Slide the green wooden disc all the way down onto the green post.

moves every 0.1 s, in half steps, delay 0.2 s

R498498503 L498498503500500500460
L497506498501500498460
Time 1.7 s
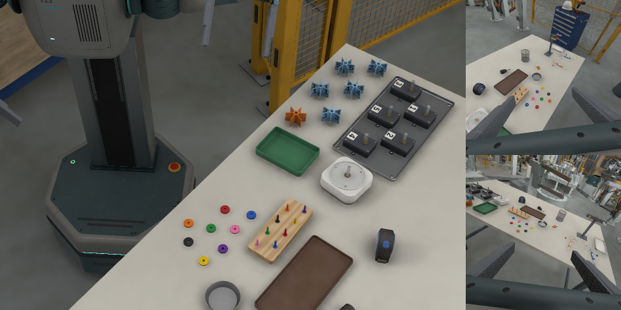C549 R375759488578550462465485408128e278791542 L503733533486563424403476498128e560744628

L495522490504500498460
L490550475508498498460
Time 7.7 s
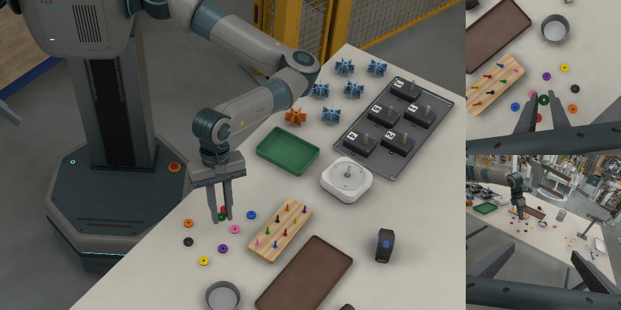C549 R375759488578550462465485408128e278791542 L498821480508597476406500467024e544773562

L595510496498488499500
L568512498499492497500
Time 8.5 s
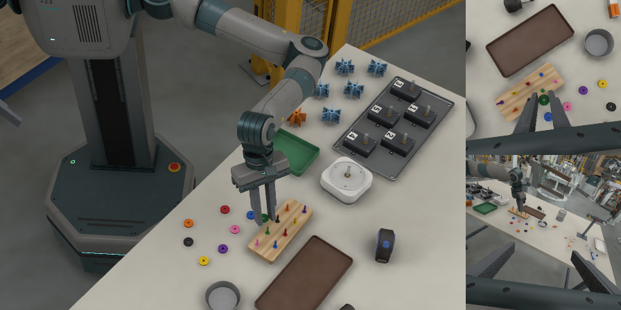C549 R375759488578550462465485408128e278791542 L522821479511597477410500456024e549769571

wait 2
L500498496
L505500489
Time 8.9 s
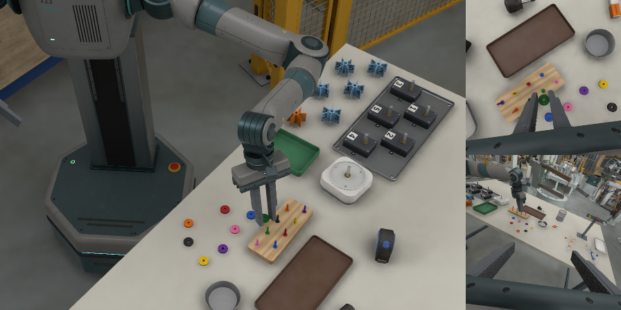C549 R375759488578550462465485408128e278791542 L522821479512597477410500456024e549769571

L509502482
L510506480
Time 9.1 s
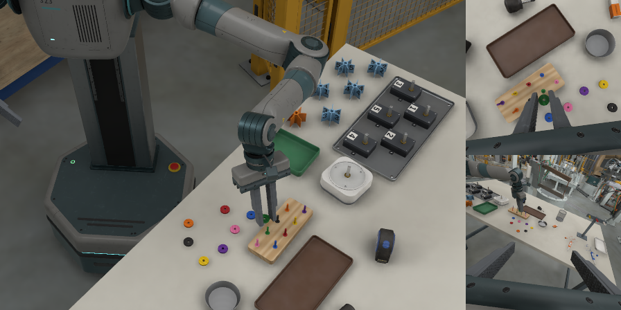C549 R375759488578550462465485408128e278791542 L523821478512597477410500456024e549769571

L507506485
L504504490
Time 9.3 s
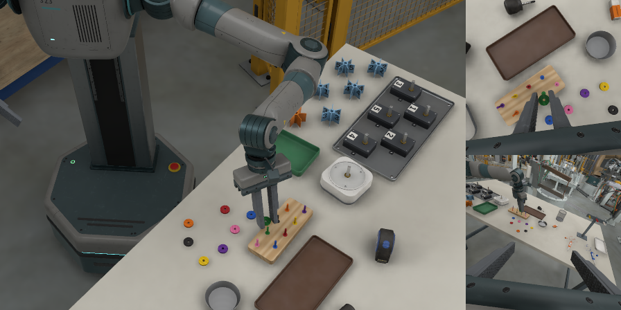C549 R375759488578550462465485408128e278791542 L524822477511597477410500456024e548770570

L501502498
L500500500
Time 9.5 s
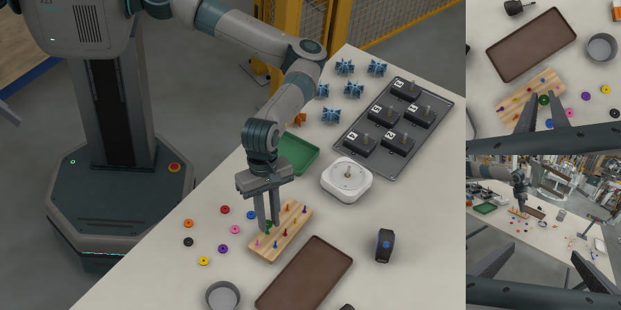C549 R375759488578550462465485408128e278791542 L524822475511597477410500456024e548770569

hold
hold
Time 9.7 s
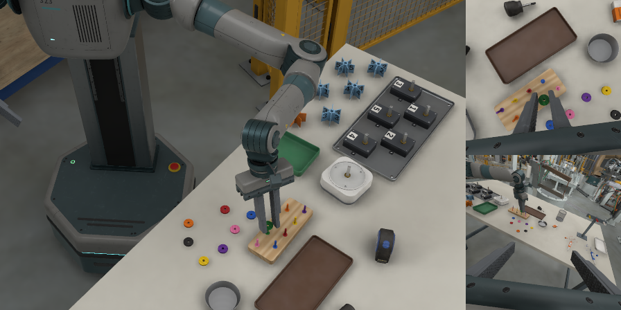C549 R375759488578550462465485408128e278791542 L525823475512597477410500456024e548770569

hold
L496502502
L496504502
L498510503
